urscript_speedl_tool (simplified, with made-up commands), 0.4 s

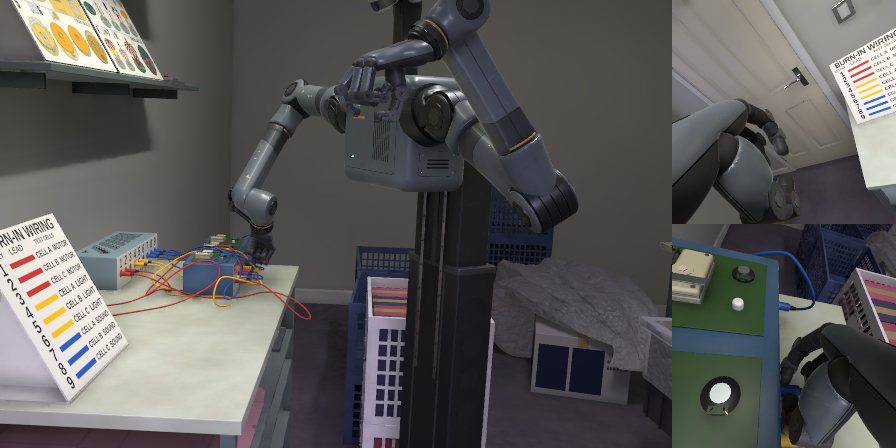R -233 456 2001, -34 94 -8, 37 21 90, 0, tips 12 36 106, 25 58 109, 6 45 63, -14 43 56. L 47 10 1079, -19 98 -7, 92 20 35, 10, tips 18 -28 107, 26 -65 109, 6 -44 75, -13 -40 67. Base. Camera 1307, 1 16 99, 100 -4 0

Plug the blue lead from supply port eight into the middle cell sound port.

right: speedl(in_tool([0.000, 0.000, 0.000, 0.00, 0.00, 0.00]), a=5)
right: rq_move(237)
right: set_thumb([0.000, -0.010, 0.000])
right: set_index([0.000, 0.003, 0.001])
right: set_middle([0.000, 0.000, 0.000])
right: set_ring([0.000, 0.000, 0.000])
left: speedl(in_tool([0.000, 0.000, 0.000, 0.00, 0.00, 0.00]), a=5)
left: rq_move(228)
left: set_thumb([0.000, 0.000, 0.000])
left: set_index([0.000, 0.000, 0.000])
left: set_middle([0.000, 0.000, 0.000])
left: set_ring([0.000, 0.000, 0.000])
set_base([0.000, 0.000, -0.002])
